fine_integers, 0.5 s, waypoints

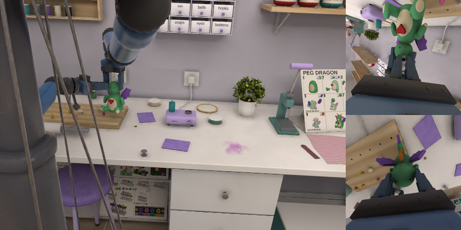R 626 126 180, 0 0 -100, -3 -100 0, 59. L 582 154 193, 84 -51 -20, 52 85 -1, 13. Base. Camera -530 -437 626, 88 21 -42, 25 -97 4
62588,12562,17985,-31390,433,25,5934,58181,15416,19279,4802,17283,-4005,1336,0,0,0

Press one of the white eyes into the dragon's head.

62565,12561,18185,-31389,458,23,4941,58853,14924,19105,4796,17271,-3998,16,-5,-5,-6
